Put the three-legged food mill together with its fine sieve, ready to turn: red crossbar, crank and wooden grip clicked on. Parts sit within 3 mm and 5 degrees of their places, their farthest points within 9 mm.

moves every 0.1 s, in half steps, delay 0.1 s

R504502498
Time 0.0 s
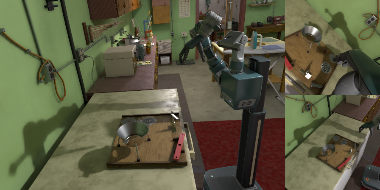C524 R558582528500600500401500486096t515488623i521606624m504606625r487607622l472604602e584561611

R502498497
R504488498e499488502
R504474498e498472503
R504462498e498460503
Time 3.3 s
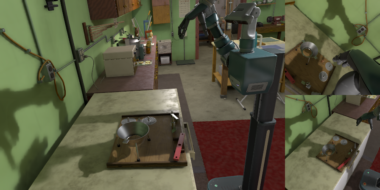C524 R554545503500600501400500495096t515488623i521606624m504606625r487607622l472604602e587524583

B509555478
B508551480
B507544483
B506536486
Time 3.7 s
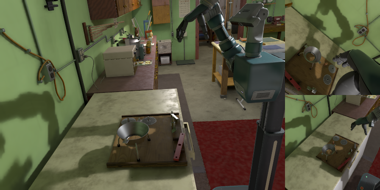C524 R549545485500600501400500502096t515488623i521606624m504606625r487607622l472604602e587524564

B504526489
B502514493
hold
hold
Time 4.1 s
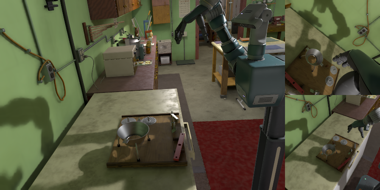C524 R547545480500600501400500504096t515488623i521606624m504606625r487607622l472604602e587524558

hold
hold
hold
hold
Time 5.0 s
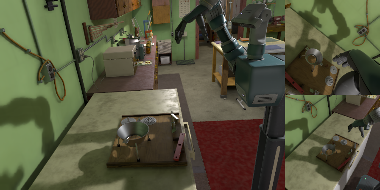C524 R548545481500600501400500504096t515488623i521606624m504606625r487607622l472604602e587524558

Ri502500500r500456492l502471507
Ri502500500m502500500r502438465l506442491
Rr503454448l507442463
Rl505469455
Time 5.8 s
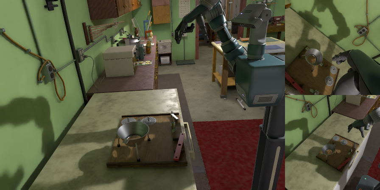C524 R548545481500600500400500504096t515488623i523604625m506606625r490540569l479539561e587524558

R486526512t500512501i501486501m500488500
R469548525t500515501i501488500m500488500r500500499
R455566537t500513500i500489500m500488500
R447578545500498500500t500513500i500489500m500488500
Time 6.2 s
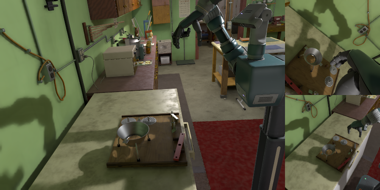C524 R541554486500600501400500504070t515504624i524587626m506591625r490540566l478539559e583528565

R443582547t500514500i500488500m500488500
R443584547t500513500i500489500m500488500e476536549
R444584546t500511500i500488500m500488500e478536546
R444584546500498500500t500509500i500494500m500488500e477540545
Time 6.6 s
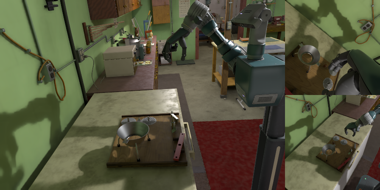C524 R528572497500600500400500503040t515520624i524573626m506576625r490540566l478539559e576536576

R444584546t500502500i500495500m500495500
R444584546t500503500m500496500
R444584546t500501500
R441584546t501513497i499493498m500493498r500500498l500501499
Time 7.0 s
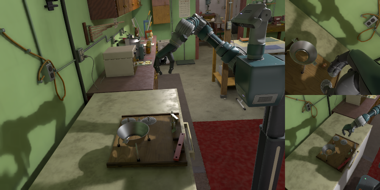C524 R515590507500600500400500502029t515524624i524568626m506569625r490540566l478539559e571546585

R443584547502498501500t500502500i500499500m500499500r499500500l501500500
R444584546i500501500r500500501e486544529
R444584546499498502500r500500501l500500501e487542525
R442582544
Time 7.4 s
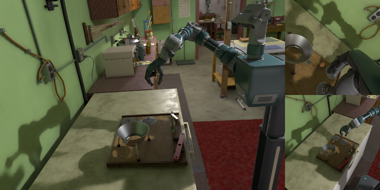C524 R502608518500600500400500500025t515527624i524567625m506567625r490540566l479539559e567557591

R442584544
R443584547
R443584547502498501500
R443582547
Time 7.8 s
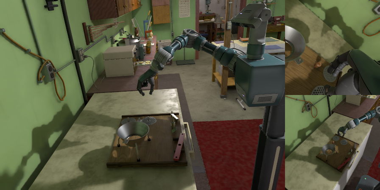C524 R488626528500600500400500499026t515526624i524567625m506567625r490540566l478539560e564568595

R444584546
R444584546
R444582546499498502500e482540494
R441582546
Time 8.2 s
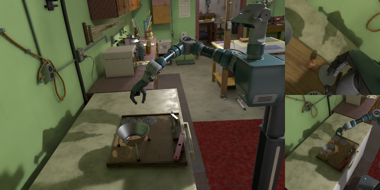C524 R475644539501600500400501498026t515526624i524567625m506567625r490540566l478539560e560578595

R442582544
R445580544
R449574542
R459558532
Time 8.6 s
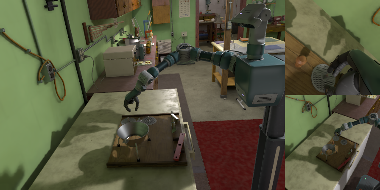C524 R463661549501600500400501498026t515526624i524567625m506567625r490540566l478539560e555589592

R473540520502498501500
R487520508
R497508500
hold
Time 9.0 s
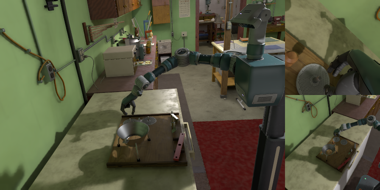C524 R459666552500600500400500497026t515526624i524567625m506567625r490540566l478539560e554594590

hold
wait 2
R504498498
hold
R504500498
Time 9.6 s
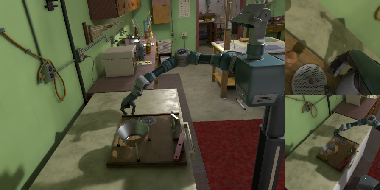C524 R459666552500600500400500497026t515526624i524567625m506567625r490540566l478539560e554594590

hold
hold
R506500485500494500500
R510500473500490500500
R512500467500486500500
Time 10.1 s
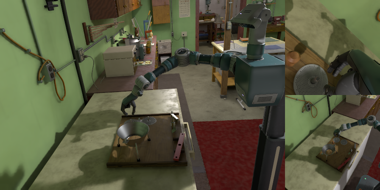C524 R460666550500600500400500493026t515526624i524567625m506567625r490540566l478539560e554594590

R513500470500486500500
R509502482
R505500494
hold
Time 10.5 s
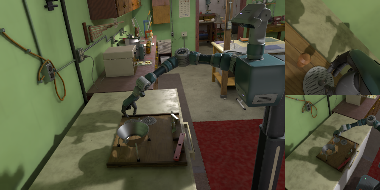C524 R461666546500600500401500487026t515526624i524567625m506567625r490540566l478539560e554594590

hold
R503510500t500502500
R503522500t500501500i500499500m500499500
R503532500
R503532500t500503500i500498500m500497500
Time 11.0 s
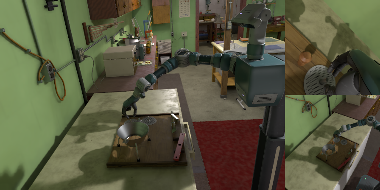C524 R461670546500600500401500487024t515527624i524567625m506567625r490540566l478539560e553596590

R504530498t500505500i500493500m500495500
R502522497t500505500i500496500m500495500
R502514497t500505500i500495500m500495500
Rt500505500i500495500m500495500
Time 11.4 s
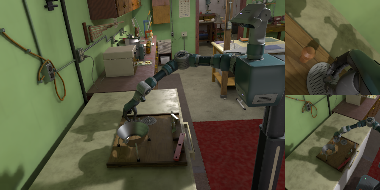C524 R461675546500600500401500487014t515533625i524561625m506561625r490540566l478539560e553598589

Rt500501500i500499500m500499500
Rt500506498i500497499m500497499r500500498l501500499
Rt500502500i500498500m500497500r500500499l501500500
Rt500504500i500496500m500495500
Rt500498500i500496500m500501500r500500501
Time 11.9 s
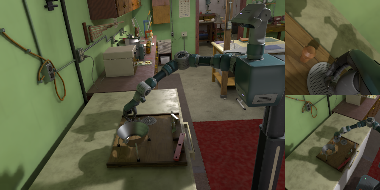C524 R461675546500600500401500487006t515537624i524557625m506557626r490540565l479539559e553598589

Rt500501500i500498500m500499499
Rt500505498i499499499m500497498r500500499l500500499
Rt501508498i499499499m500496499r500500497l500500497
Rt501506498
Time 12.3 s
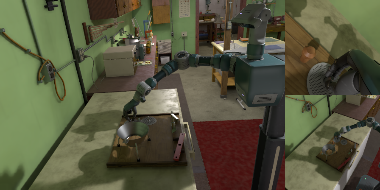C524 R461675546500600500401500487004t515537624i524556625m506556625r490540565l479539559e553598589

Rt500506498i500498499r500500497l500500497
Rr500500497
Rt500505499r500500497l500501498
R502496497r500501498l500501498
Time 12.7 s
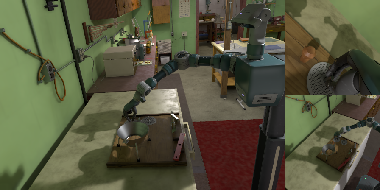C524 R461675546500600500401500487003t515538624i524556625m506556625r490540561l479539556e553598589

R502484497500498500500
R501466498r500501498l500501499
R501438498499496502500l500501499
R502416497500494500500t500506498i499497499m500496498r500501498
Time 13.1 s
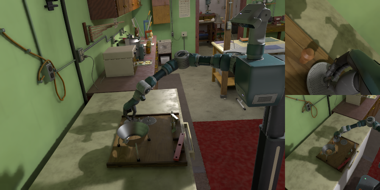C524 R461670546500600500401500486003t515538624i524556625m506556625r490541559l478541554e554595591

R503400492500492500500t500507498l500500499
R506398482500492500500i499496499r499501498l500500499e508450503
R507402463500490500500l500501498e502450491
R511416441500488500500t500507498m500495498e495454479
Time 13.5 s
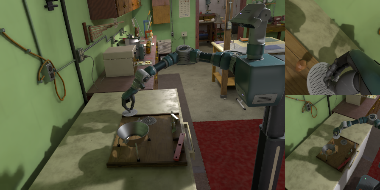C524 R462649544500600500402500480003t515538624i524556625m506556625r490542557l478541552e556585591

R515438419500488500500
R519456404500488500500
R519474397500490500500
R521488394500490500500
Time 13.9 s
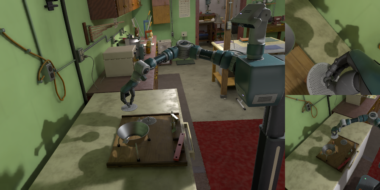C524 R465636526500600500404500471003t515538624i524556625m506556625r490542556l478542551e552579584

R521494394500488500500
R521494394500488500500
R520496393500490500500
R521498394500490500500
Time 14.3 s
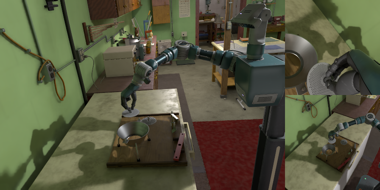C524 R469635503500600500407500464003t515538624i524556625m506556625r490542556l478542551e548578571

R519506400499490502500
R518514411499492502500e486500438
R514524438500494500500
R508526469
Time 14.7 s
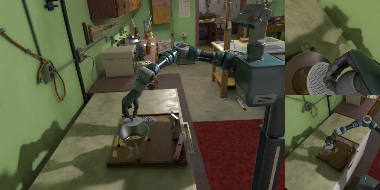C524 R472637483500600500409500458003t515538624i524556625m506556625r490542556l478542551e545579559

R504518491
hold
R503500500
hold
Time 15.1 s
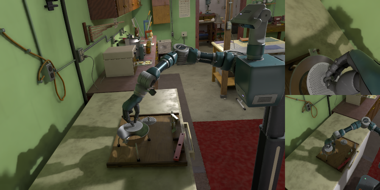C524 R473640481500600500410500457003t515538624i524556625m506556625r490542556l478542551e544580558

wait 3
R503502500
hold
hold
R503500500
hold
R501508498
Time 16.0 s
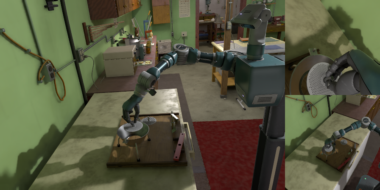C524 R473640481500600500410500457003t515538624i524556625m506556625r490542556l478542551e544580558

R500524497502500501500
R498546499
R498566499500500503500t500508497i499498499r500501499
R500570500
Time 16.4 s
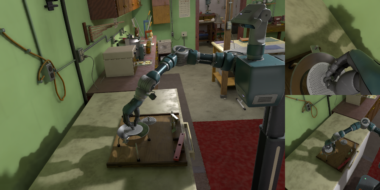C524 R472649481499600501410499457003t515538624i524556625m506556625r490543556l478542551e543584557

R503556500
R503536500
R503524500
R501518498
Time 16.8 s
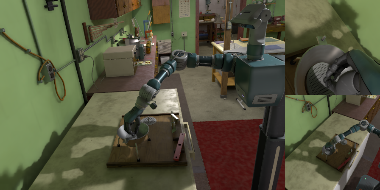C524 R472658481499600500410499457003t516538624i524556625m506556625r490543556l478542551e543589557

R501516498
R504514498
R504506498
hold
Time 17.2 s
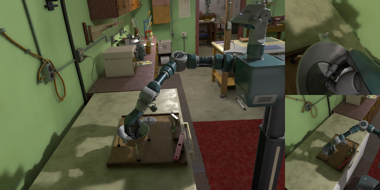C524 R472661481499600500410499457003t516538624i523556625m506556625r490543556l478542551e542590556

hold
hold
Rt500505499m500496498
R503498500t500502500i500499500m500499500
Rt500499500i500501500m500501500
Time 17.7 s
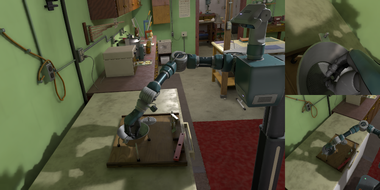C524 R472660481499600500410499457003t516538624i523556625m507556625r490543556l478542551e542590556

R503494500i500502500m500502500
R503484500t500498500i500502500m500502500
R504468501500498500500t500498500i500502500m500502500
R512448507500496500500t500495500i500505500m500506500r500499501l500499501
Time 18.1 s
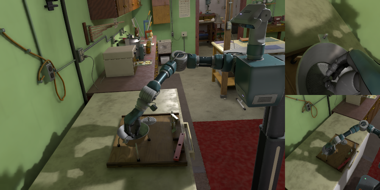C524 R472658481499600500410499457008t515536624i524559625m507558626r490543556l478542551e543588557

R525434516500494500500t500489500i500511500m500511500r500499502l500500503
R547438530500490500500t500487500i500512500m500513500r500498506l500499504
R567454544500488500500r500499504l501498506
R578478555501486498500r500499507e533464584
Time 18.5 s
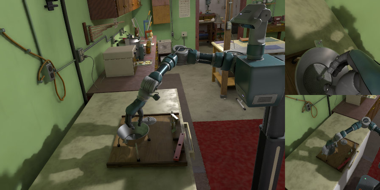C524 R479645486498600500413499451031t515524624i524570625m507570626r490541560l478541554e547580569

R583498559501486498500l501500502e535476583
R586510559500488497500r500499503l501500502e540486584
R587516557500488497500r500500502e542494581
R586516556501488498500r500500501e546496579
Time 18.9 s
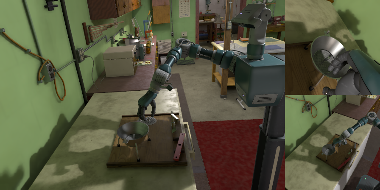C524 R496644499499600500418499443036t515521624i524572625m507573626r490540565l479540558e555576587

R586516556501488498500l500499501e550500577
R584516557501488498500e554504572
R583518556500488497500e558506570
R578520550500488497500
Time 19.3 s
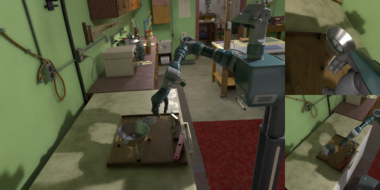C524 R514647512499600500423499436036t515521624i524572625m507573626r490540566l478539560e567578603

R570524544501490498500
R547524530500494500500
R528524516500496500500
R514516505501498498500
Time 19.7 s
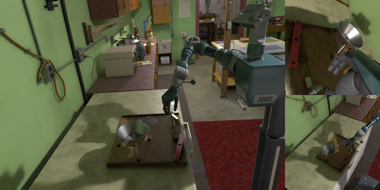C524 R527651521499600499427499432036t515521624i524572625m507573626r490540566l478539560e575582612

hold
hold
hold
hold
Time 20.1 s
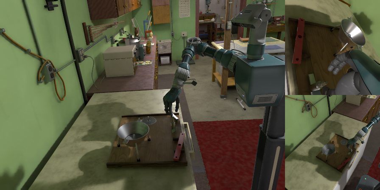C524 R528653521500600500428500431036t515521624i524572625m507573626r490540566l478539560e575582612

R502514501t500501500i500499500m500499500
R499528504
R499546504
R502556501
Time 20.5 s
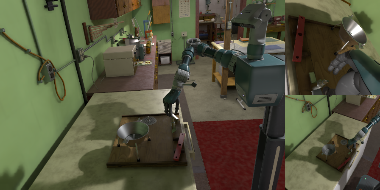C524 R527658522500600500427500431035t515522624i524571625m507572626r490540566l478539560e574585612

R503558500
R504552498t500502500i500498500m500496500
R504542498t500508500i500492500m500491500e494512498
R502530497t500512500i500488500m500487500
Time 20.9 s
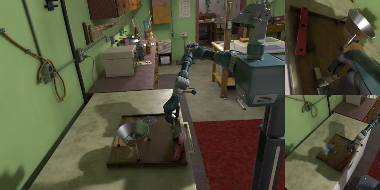C524 R527669523500600500427500431029t515525624i524569625m507568626r490540566l478539560e572591612

R502516497t500511500i500488500m500492500
Rt500504500i500495500m500500499
Ri499500499m500497498
Rt501507497i499498498m499494497r500500498l501501498
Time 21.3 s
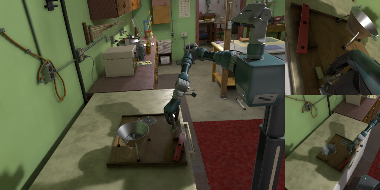C524 R527671523500600500427500431017t515530625i524562626m507563626r490540566l478539560e572592611

R501502498t501508497r500500497
Ri499496499r500500497l501500497
Rm500495499r500500497l501500497
Rt500508498r500500497
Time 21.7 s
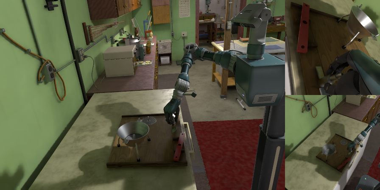C524 R527671523500600500427500431016t516530624i523561625m506561625r490540563l479539556e572592611

Rr500500497l500500498
Rr500500497l500500498
Rt500509497l500500498
Rr500501497l500501498
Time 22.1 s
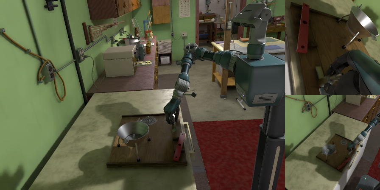C524 R527671523500600500427500431016t515530624i523561625m506561626r490540559l479540554e572592611

R501502496t500510497m500495498l500501498
hold
Rr500501499l500501499
Rl500501499
hold
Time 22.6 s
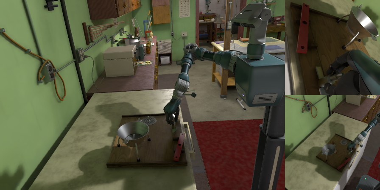C524 R527671522500600500427500431016t515530624i523561625m506561626r490542557l478542551e572592611

Ri500496499r499501499
R502492497t500511498
R502476497t500511497m500494498r500501499
R499448494500504500500
R494420491500506500500
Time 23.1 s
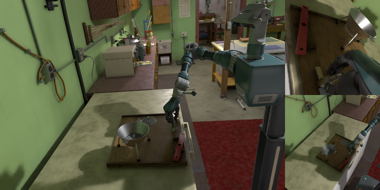C524 R527665522500600500427500432016t515531624i524561625m506562626r490543556l478542551e572589611

R481406481500508500500
R463406470500510500500
R443418456502510501500e470442456
R430434443502512501500e456450438
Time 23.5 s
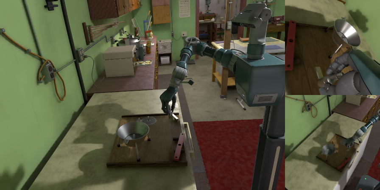C524 R519646517500600500422500437016t515531624i524561625m506562626r490543556l478542551e569577606

R422452437500512500500e451464432
R417466434500512500500
R414474434500512500500
R416476433499512502500
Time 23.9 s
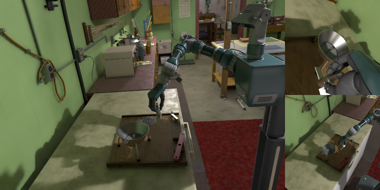C524 R501637503501600500417501444016t515531624i524561625m506562626r490543556l478542551e558572589

R416476433500512503500
R414476431500512503500
R414484434502512501500
R418492437499512502500
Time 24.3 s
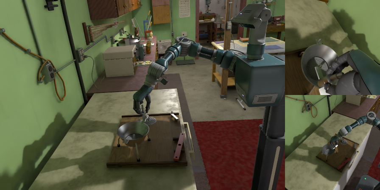C524 R482632489501600500412501452016t515531624i524561625m506562626r490543556l478542551e548574570

R435504450499510502500
R461518469500506503500
R482522487500504503500
hold
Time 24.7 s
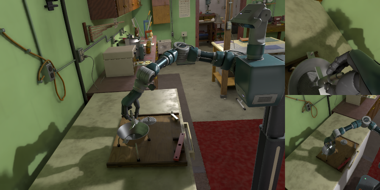C524 R472635481500600500410500457016t515531624i524561625m506562626r490543556l478542551e545578558

hold
R503502500
hold
R503510500500500503500
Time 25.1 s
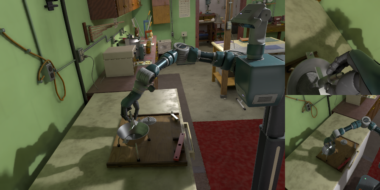C524 R472635481500600500410500457016t515531624i524561625m506562626r490543556l478542551e545578557

R504522501501500508500e500496500
R506538499503500510500i499495498e500498497
R504550498501500508500
R504548498501500506500
